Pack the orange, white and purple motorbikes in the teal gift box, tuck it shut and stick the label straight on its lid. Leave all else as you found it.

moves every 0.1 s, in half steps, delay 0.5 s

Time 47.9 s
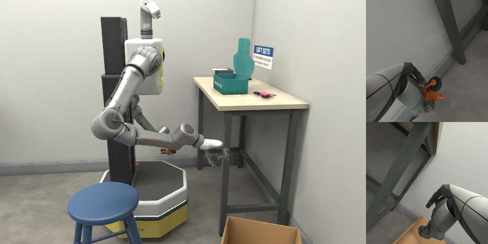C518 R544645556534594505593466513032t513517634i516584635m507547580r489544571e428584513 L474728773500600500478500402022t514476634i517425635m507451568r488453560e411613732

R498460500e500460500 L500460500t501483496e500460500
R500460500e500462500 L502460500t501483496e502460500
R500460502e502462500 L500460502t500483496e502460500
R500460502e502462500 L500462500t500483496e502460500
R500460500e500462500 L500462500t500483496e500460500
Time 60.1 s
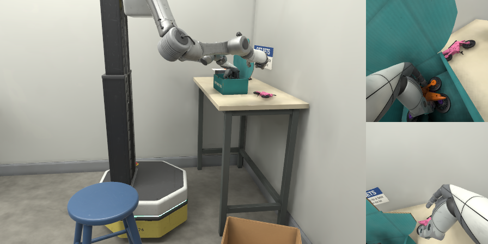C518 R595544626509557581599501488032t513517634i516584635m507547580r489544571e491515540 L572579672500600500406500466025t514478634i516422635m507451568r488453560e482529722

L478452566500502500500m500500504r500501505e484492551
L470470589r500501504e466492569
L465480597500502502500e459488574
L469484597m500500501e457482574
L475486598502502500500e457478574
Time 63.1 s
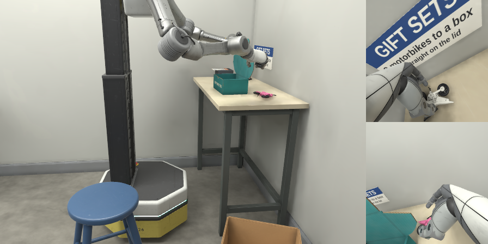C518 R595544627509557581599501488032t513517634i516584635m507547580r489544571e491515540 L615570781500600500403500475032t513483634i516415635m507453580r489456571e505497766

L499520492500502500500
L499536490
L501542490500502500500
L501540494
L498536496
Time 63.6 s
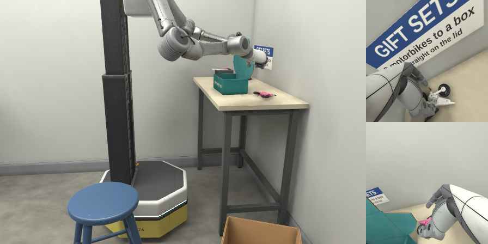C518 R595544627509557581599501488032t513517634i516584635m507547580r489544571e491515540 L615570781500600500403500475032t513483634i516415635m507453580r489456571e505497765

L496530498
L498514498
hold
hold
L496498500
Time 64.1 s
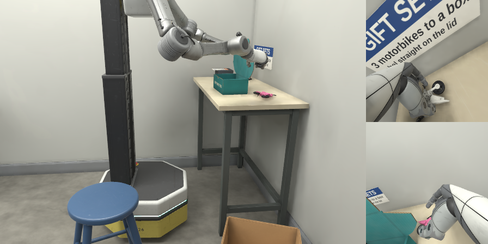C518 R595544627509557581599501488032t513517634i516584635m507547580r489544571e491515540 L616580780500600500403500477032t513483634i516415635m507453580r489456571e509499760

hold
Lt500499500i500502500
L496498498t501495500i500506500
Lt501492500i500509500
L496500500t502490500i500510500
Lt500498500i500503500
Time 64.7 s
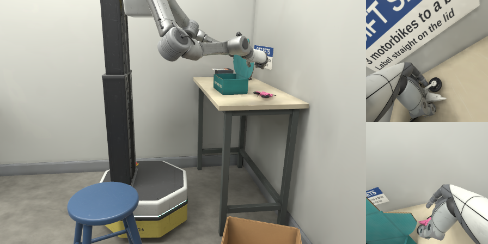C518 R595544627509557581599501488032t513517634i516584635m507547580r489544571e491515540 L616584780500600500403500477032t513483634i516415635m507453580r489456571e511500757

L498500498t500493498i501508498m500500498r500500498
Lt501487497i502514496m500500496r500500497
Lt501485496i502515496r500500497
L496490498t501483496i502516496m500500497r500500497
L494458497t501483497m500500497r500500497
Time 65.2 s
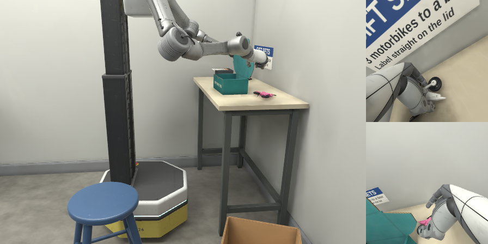C518 R595544627509557581599501488032t513517634i516584635m507547580r489544571e491515540 L616585780500600500403500477023t514477634i516423636m507453580r489456571e512500756

L491428493t501483497m500500497r500500497
L472414479t501483497m500500497r500500497e447490554
L452414466500498500500t501483496m500500497r500499497e433494557
L438418459t501483496m500500497r500499497
L435422454498498502500t501483496m500500497r500499497
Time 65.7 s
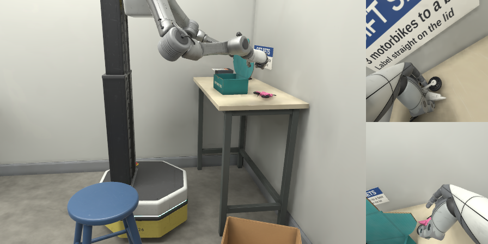C518 R595544627509557581599501488032t513517634i516584635m507547580r489544571e491515540 L616582779500600500403500476021t514476634i517425635m507453575r489456567e509500759

L435428450498496502500t501483496m500499497r500499498
L432432448t501483496
L428438443500498502500t501483496m500499499r500499499
L425446439t501483496
L423452439498498502500t501483496
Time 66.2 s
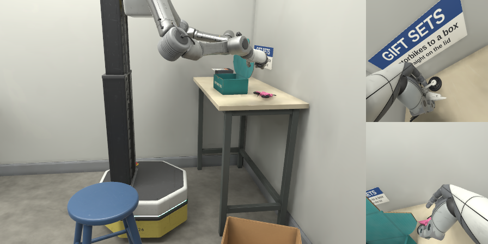C518 R595544627509557581599501488032t513517634i516584635m507547580r489544571e491515539 L605562772501600501403501475021t514476634i517425635m507453571r489455562e494499771

L423456435498498502500t501483496
L426464427500498502500t501483496e470508499
L431474419500498502500t501483496e479516490
L433484414500498502500t501483496e486526478
L440490408500496502500t501483496e496534469
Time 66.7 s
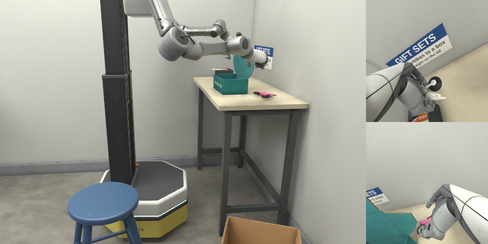C518 R595544627509557581599501488032t513517634i516584635m507547580r489544571e491515540 L584544756501600500404501472021t514476634i517425635m507452568r489454560e475499778

L453500402t501483496
L468510396500498502500t501483496
L476518393500498502500t501483496
L484522393t501483496
L498526397500498502500t501483496e541540426
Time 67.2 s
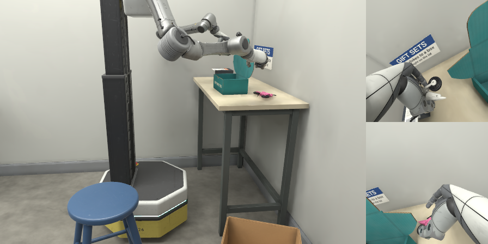C518 R595544627509557581599501488032t513517634i516584635m507547580r489544571e491515540 L567538737501600500405501470021t514476634i517425635m507452568r489454560e468503776

L510530398498496502500t501483496e547534425
L523532402t501483496
L531534403500498500500t501483496
L531536405500498500500t501483496
L529534409t501483496e543514426
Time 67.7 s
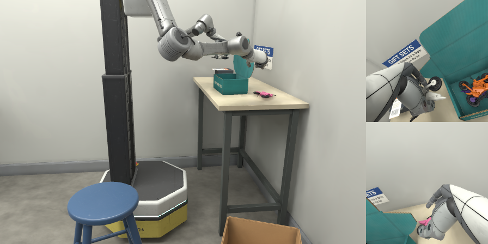C518 R595544626509557581599501488032t513517634i516584635m507547580r489544571e491515540 L560542709500600500405500468021t514476634i517425635m507452568r489454560e472516760

L525528422498498498500t501483496e537506438
L521522440t501483496e530504451
L510510469t501483496
Lt501483496
L498498502t501483496
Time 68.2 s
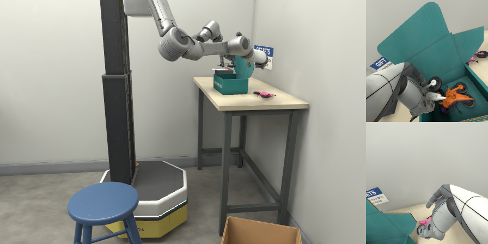C518 R595544626509557581599501488032t513517634i516584635m507547580r489544571e491515540 L568553680499600500406499465021t514476634i517425635m507452568r489454560e487525734

Lt501483496
L500506502t501483496
L504534502500502500500t501483496
L506562503t501483496
L502570504t501483496
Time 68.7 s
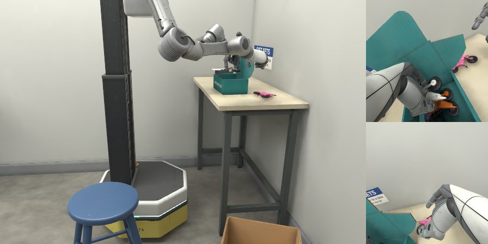C518 R595544626509557581599501488032t513517634i516584635m507547580r489544571e491515540 L571556671500600500407500464021t514476634i517425635m507452568r489454560e491525728

L500564504t501483496e490502503
L498548502t501483496
L498532500t501483496
L498516500t501483496
Lt501483496
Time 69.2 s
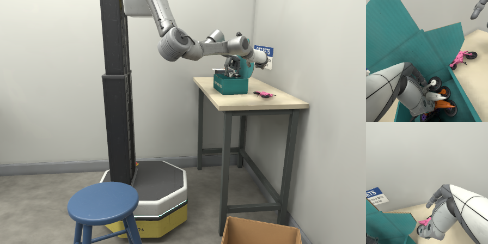C518 R595544626509557581599501488032t513517634i516584635m507547580r489544571e491515540 L572565672499600500406499465021t514476634i517425635m507452568r489454560e489526728

Lt501483496
Lt501483496
Lt501488498i501511498
L498498502t500497500i500503500
Lt500501500i500499500
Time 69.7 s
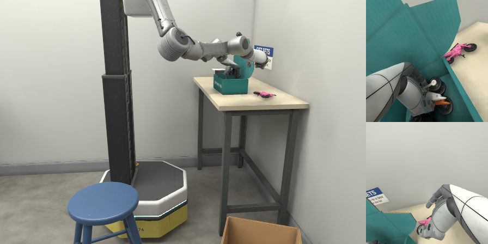C518 R595544626509557581599501488032t513517634i516584635m507547580r489544571e491515540 L573575672500600500406500465021t514476634i517425635m507452568r489454560e487526727

L498498502
L498496502
Lt500501500i500499500
L498488502t499503500i500497500
L498460502t499506500i500493500m500501504r500501504
L498434504498502500500t499505500m500501506r500501506
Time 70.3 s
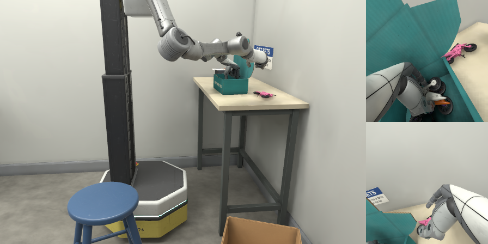C518 R595544626509557581599501488032t513517634i516584635m507547580r489544571e491515540 L573575672500600500406500465023t514477634i516423635m507452568r489454560e487526727

L492428519492500497500t500502500m500500506r500501506e501492528
L485436543487500494500m500500507r500501506
L476454568477500491500m500500506r500501505
L470470587471498489500
L469476595467498486500r500501502e410478596
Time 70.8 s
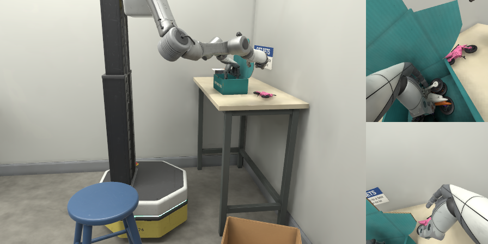C518 R595544626509557581599501488032t513517634i516584635m507547580r489544571e491515540 L572571672500600500406500465029t513481634i517419635m507452569r489454561e488526728

L473478597467498486500m500500501e408466598
L477478598467498488500
L481478596467498488500
L489480595467500486500
L499480595467500486500
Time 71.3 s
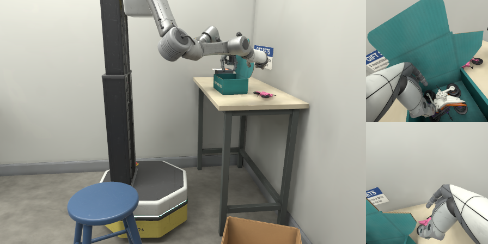C518 R595544626509557581599501488032t513517634i516584635m507547580r489544571e491515540 L568556687507598480406500465032t513483634i517415635m507453579r489456571e472523749

L511482592467498486500e463444560
L526482586467498486500
L546486572467498486500
L560488557467498486500
L562490539473498489500
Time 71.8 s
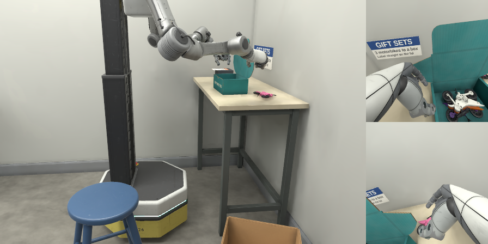C518 R595544626509557581599501488032t513517634i516584635m507547580r489544571e491514540 L564549712518585451407500464032t513483634i517415635m507453580r489457571e450509770

L553492526479498492500
L529494511489498495500
L508496501
hold
hold
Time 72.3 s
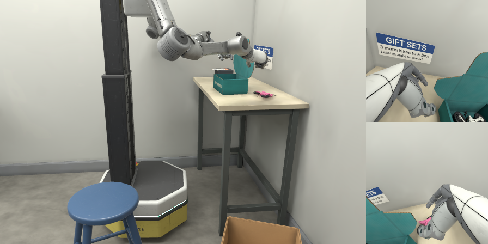C518 R595544627510557581599501488032t513517634i516584635m507547580r489544571e491514540 L576545731528564428407499463032t513483634i517415635m507453580r489457571e455498782

hold
hold
L498498498
L498498496
hold
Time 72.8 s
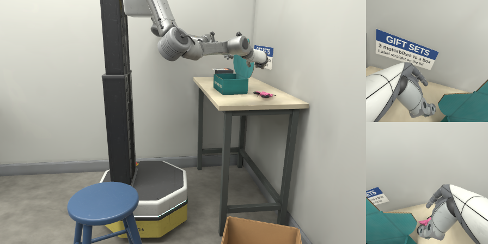C518 R595544627510557581599501488032t513517634i516584635m507547580r489544571e491514540 L582544734530557424407500463032t513483634i517415635m507453580r489457571e459497783

hold
R498498502 L496498496
R498498516500500498500t501503500i500496500 L492496479500498500500t501497500i500503500
R496498532t501506500i500493500 L490494463500494498500t501493500i500507500
R494498536t502509500i500490500 L492494461t502491500i500510500
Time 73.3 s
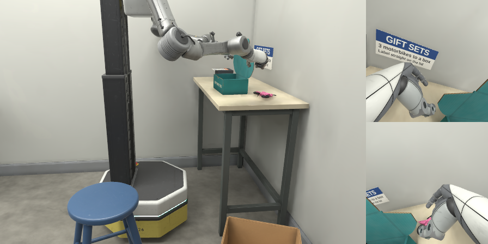C518 R595544627509557581599501488032t513517634i516584635m507547580r489544571e491514540 L582544733531557424407500462032t513483634i517415635m507453580r489457571e459497782

R494498534t502510501i500489500 L498496464t502490500i500511500
R494500532t501509501i500490500 L502498464t502491500i500511500
R494500532t501508500i500495500 L504498464t499500500i500501500
R493498529t501503500i500496500 L504498466t500494499i500506499m500500498r500500498
R493498527t500501499 L504498468t500499500i500502500m499500500r500499500
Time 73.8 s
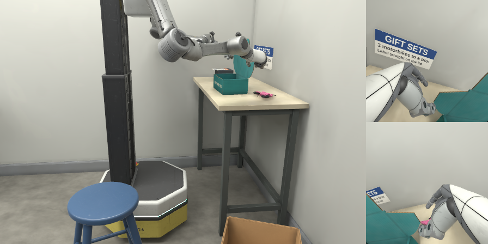C518 R595544631510557581599500488026t514521634i516579635m507547580r489544571e491517545 L581544728533557425408500460025t514478634i517420635m507453580r489457571e456504776

R494498517t500506498i501492498m500500499r500500499 L500496480t501497500m500500501r500500501
Rt500501500i500499500m500500501r500500501 L499496492i500501500m500500501r500500501
Ri500502500m500500501r500500501 Lt501492498i501508498m500500498r500500498
Lt500499500i500501500m499500500r500500499
Lt500498500i500502500m499500500
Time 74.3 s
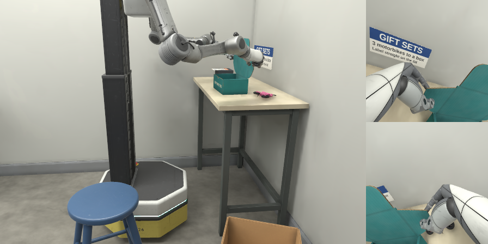C518 R594544639510557581599500488009t516533634i517569636m507547580r489544571e491520551 L582544720533557425408500460013t515470634i517430635m507453580r489457571e456510770

Rm500500499 Lt500493498i501506498m500500498r500500498
R498498498 L496498500t500502500i500499500m501500501r500500501
R498498496 Lt499503501i499495501
Lm500500502
hold
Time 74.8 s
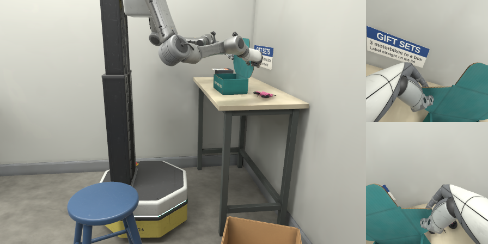C518 R593544642510557581599500488007t516534634i517567635m507547581r489544572e491521553 L582544717533557425408500460004t516464633i517436635m506453579r489456570e457511768

hold
Rt500502500i499500500 Lt500498500
Rt501505500i500496500 Lt501495500i500503500
hold
Rt501504500i501496500 Lt500496500i500504500
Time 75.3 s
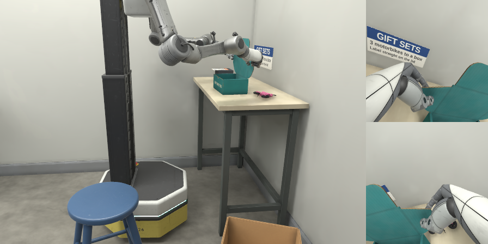C518 R593544641510557581599500488007t516534634i517567635m507547580r489544572e491521553 L582544718533557425408500460007t516466634i517433635m507453580r489457571e457511768

Rt501504500i501496500 Lt500496500i500504500
Ri500496500 Li500504500
Rt501504500i500496500 Lt501496500i501504500
Rt501504500i500496500 Lt501496500i501504500
Rt501504500i501495500 Li501504500
Rt500503499i501496499r500500499 Lt500497499i500503499
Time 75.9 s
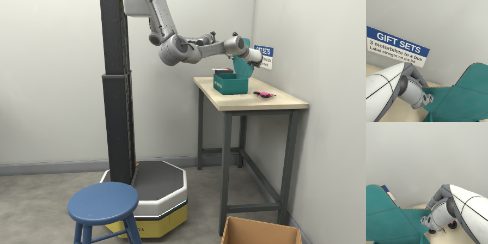C518 R593544641510557581599500488000t517540634i518562635m507547580r489544572e491521553 L582544718533557425408500460000t517460634i517437635m507453580r489457571e457511768

Rt501509496i502490495m500500497r500500497 Lt501491496i501510496m500500497r500500498
Rt502516493i503484492 Lt501485494i502515493r500500497
R496498500500502500500t501516493m500500496r500500497 L496498498500498500500t502484494i503515494m500500496r500500497
R486498500500512500500t501515494i502485494m500500497r500500497 L489498495500488500500t502484494i503515494m500500497r500500497
R478498499500524500500t501514495m500500497r500500497 L481498492500476500500t502484494m500500497r500500497
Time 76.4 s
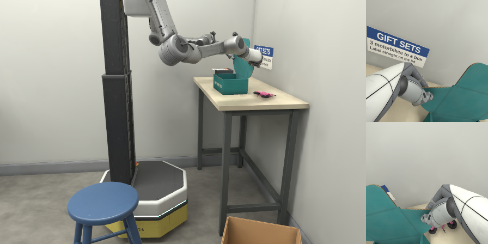C518 R593544641510557581599500488000t517543635i518559636m507547580r489544571e491521553 L582543718533557425408500460000t517457635i518440636m507453580r489457571e457511769

R472496501500532498500t501514495m500500497r500500497 L473498489500468500500t501485494m500500497r500500497
R470498503500534498500t501514495m500500497r500501497e423540592 L471498487500466500500t501485494m500500497r500500497
R471500505500534500500t501515495m500500497r500501497e432530587 L474498485500464498500t501486494m500500497r500499497
R473500507500536500500t501514495m500500497r500501497e438520585 L476500481500464500500t501486495m500500497r500499497e465544365
R473500509500536500500t501514495m500500497e442514586 L478502477500464500500t501486495i502517493m500500497e474530376
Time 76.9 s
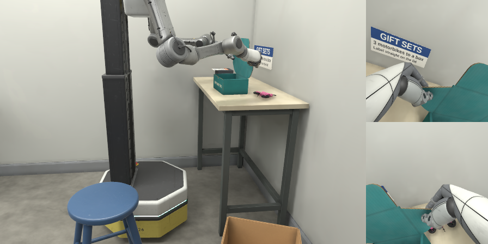C518 R592544642515558580598500482000t518544633i518558635m507547575r489544567e488523555 L581544717537557427411500455000t518455634i519442635m507453576r489456567e454514765

R472500515500536500500t501514495m500501497r500501498e448508585 L478502477500464500500t501487495m500500497r500499498e477520383
R471500521500536500500t501513495e452502583 L477500471500466500500t501487495m500499498e481512383
R469502527500536498500t501513495r500502499e459498578 L478500467500468500500e485506386
R470504529502532498500t501513495e469496563 L480502463500470498500t501487495m500499499r500499499e488500398
R472504529502528500500t501513495e481496546 L484504462500474498500e490496416
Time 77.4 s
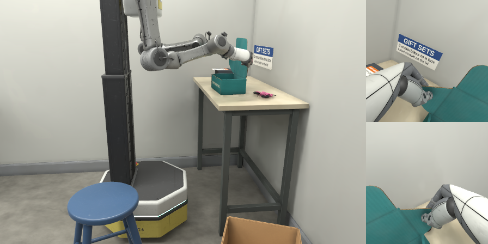C518 R585544641542558570586500449000t518545634i518559635m507548570r489545562e465533581 L575544715560558445433500426000t518455633i519441636m507453570r489455562e440530727

R474506531500522500500t501513495e492496531 L486506460500478500500e493494435
R478508534500518500500t501513495e502498518 L489508458500482500500e493494453
R480506536500514500500t501514495e513500508 L491508459500488500500e495496473
R484506536500508500500t501514494e518500502 L495508459498492500500e499498490
R491506525500504500500t501515494e512500499 L497506473e500500498
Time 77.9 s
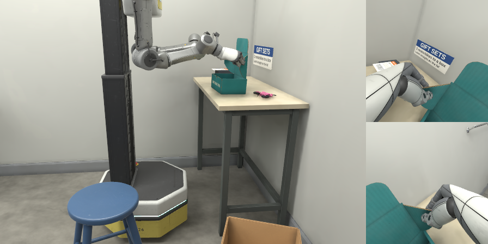C518 R578544646561557554566500425000t518545634i518558635m507549568r489547560e455533599 L569544709574557465457501410000t518455633i519441636m507451568r489454560e435531700

Rt501514494i503483493 Le502500502
Rt501514495
Rt501514495 L503502490500504500500
Rt501514495
Rt501514495
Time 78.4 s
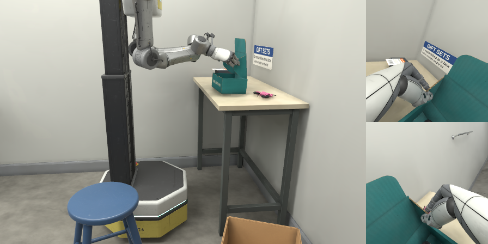C518 R574546653568557545556499417000t518544634i517560636m507549568r489547560e457532601 L567545701578557474469500405000t518455634i519439636m507451568r489454560e434530693

R497502506t501514495 L501504490
R488512503504492502500t501514495e503504470 L491512489e491502525
R478522499504490502500t501514495e506506446 L479522488496504502500e481502546
R476528499t501514495e497504457 L475530487496506502500e479500556
R478532501502498502500t501514495 L477534489498508502500e481500560
R479534504502506502500t501515494 L483536492498514502500e486500573
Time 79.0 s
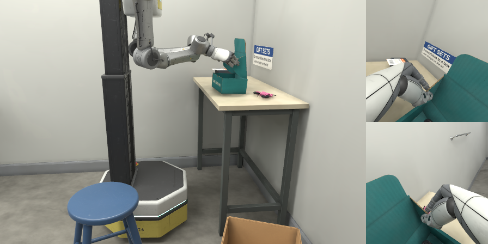C518 R574546653568558545556499417000t517544634i517560635m507549568r489547560e457532601 L567545701578557475469501405000t518455634i519439636m507451568r489454560e434530693

R481536504502512502500t501515494e495500505 L487536492498518502500e490496587
R483534504502512502500t501515494e511500493 L487536494500518502500e496494586
R486534500502508502500t501515495e509500491 L487536494500514504500e499494574
R488536497t501515495 L487538494e503494559
R490534497500500502500t501515494 L489536493t505484494e502496534
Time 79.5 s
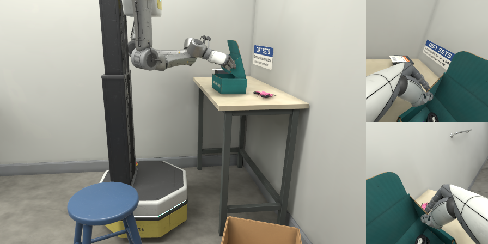C518 R568551652568557546557500418000t517543634i517560635m507549568r489547560e454533595 L561550700578557473467500406000t517456634i520439636m507451568r489454560e428530706

R494522497t501516494 L495524495t505484494
Rt501516494 Lt505483494
Rt501515494 Lt505483494
Rt501515494 Lt505483494
Rt501514495i503485494 L499502494t504487496i501514495
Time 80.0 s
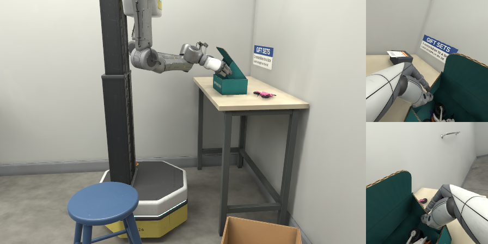C518 R564560652572557541549501413000t517543634i518559635m507549568r489547560e455533593 L557559700575557467459500409000t517458634i520439636m507451568r489454560e428528721

Rt500513496i502487495 Lt502496499i500505499
Rt500512496i502488495 L498500496t500501500i500499500
Rt501511496i502489496
Rt500510496 L496500498
Rt500510497i501490497 L496498498t500501500i500500499
Rt500510497 L494494499t500503500i500498500
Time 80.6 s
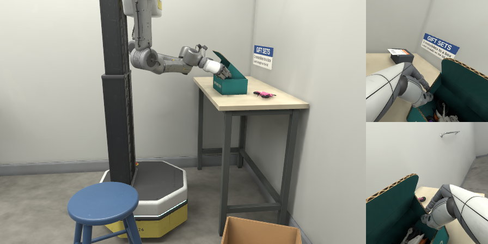C518 R564562652572557540549501413000t517543634i518558635m507549568r489547560e455533593 L557561699575557466459500409000t517458634i520439636m507451568r489454560e428528721

Rt500510497 L477482507t499507499i499495499m500501504r500501503
R498502500t501509497 L458468515500502500500t498509500i498491499m500501506r500502506
Rt501510497 L452466511506506503500i497493499m500500506r500502508
Rt501510497i502491497 L460472499509512507500i498497500m500500507r500501506e474482537
Rt501510497 L467478488515518510500t500502500r500501505e489484545
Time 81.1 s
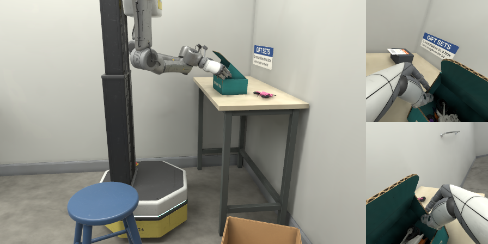C518 R564562652571557541549501413000t517542634i518558635m507549568r489547560e455533593 L556561699574558465458499409000t517460635i520436636m507451568r489454560e427528722

Rt500510497 L472480481519522512500m500501504
Rt501509497 L474480479520524514500m500500502
L474480477520524516500m500500502
L475480475520524516500
L475480473520524516500
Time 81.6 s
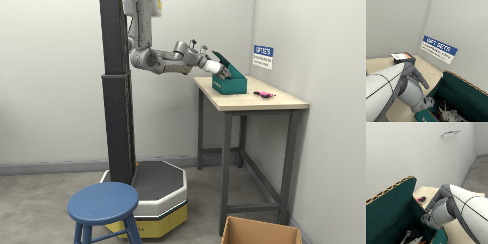C518 R564562652571557541549501413000t517542634i518558635m507549568r489547560e455533593 L547555701571561464453501411013t515469634i517427635m507452575r489456568e419524728

L477478473520524514500
L479478471520524514500e535500530
L481478470520524516500
L483476470520524516500
L488474466520524516500
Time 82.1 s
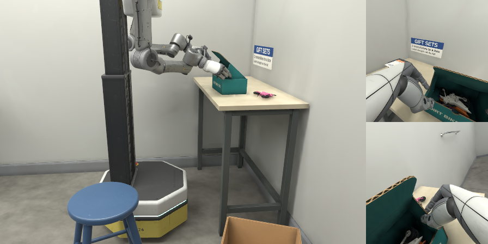C518 R564562652571557541549501413000t517542634i518558635m507549568r489547560e455533593 L538550695551578463433509426014t515470634i517428635m507453580r489457571e422521740

L492474465520524516500
L498474464520524516500
L502474464520524514500
L506476464520524514500e587518482
L510476465520524516500
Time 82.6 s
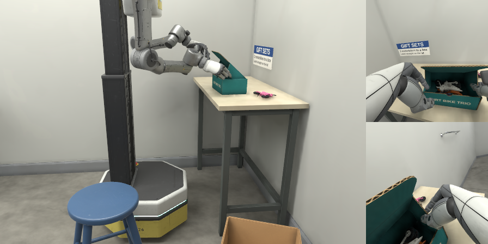C518 R564562652571557541549501413000t517542634i518558635m507549568r489547560e455533593 L532544688531590471417511446014t515470634i517428635m507453580r489457571e433523744

L516478466520524516500
L518478466520524516500
L518480470518522514500e568510454
L513484477513516512500e540510448
L506490487507508507500e518506466
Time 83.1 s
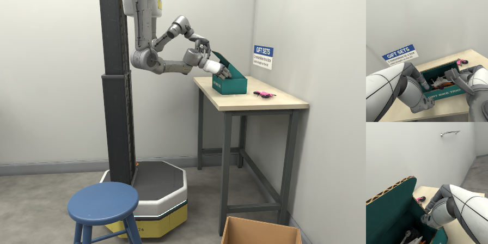C518 R564562652571557541549501413000t517542634i518558635m507549568r489547560e455533593 L532538679513598485406507468014t515470634i517428635m507453580r489457571e454528739

Le505502489
hold
hold
L504500502500500498500t500498500i499502500e493502495
L509502505500498498500t501495500i500505500e487504490
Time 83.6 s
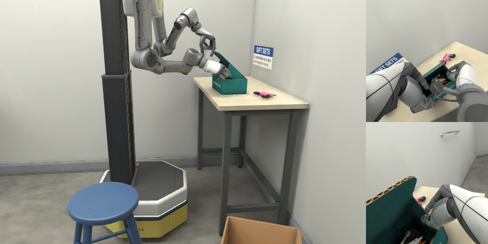C518 R564562652571557541549501413000t517542634i519558635m507549568r489547560e455533593 L536534672499600499401499486014t515470634i517428635m507453580r489457571e468530729

L511502507500496498500i500504500e485504488
L511504509500496498500t501495500i500504500e487504490
Rt503510497i501493497 L509506509500498498500t501496500i500503501e490502499
L507510507500498498500t501496500i500502501
L504514504t501496500i500502501
